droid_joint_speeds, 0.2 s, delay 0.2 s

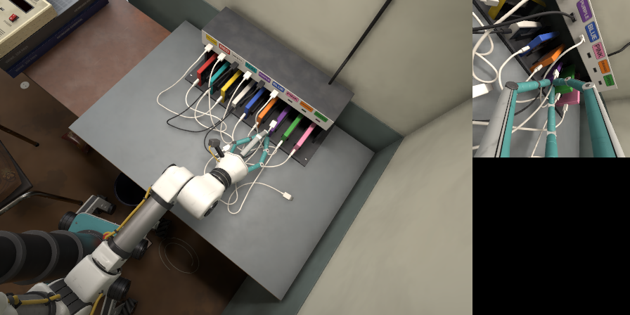R joints -12 0 21 110 2 -30 62, 530 -495 61, 87 -33 -38, -14 -88 46, 6, tips 0 -9 199, 9 5 199, -8 5 200. Torso joints 464. Base. Camera 180 -464 841, 32 3 -95, 33 -94 8

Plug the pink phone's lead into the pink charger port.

[0.00, -0.01, 0.00, 0.00, 0.00, 0.00, 0.00, 1.00, 0.000, 0.019, -0.002, -0.015, -0.008, -0.001, 0.018, -0.010, -0.002, 0.000, 0.000, 0.000, 0.00]
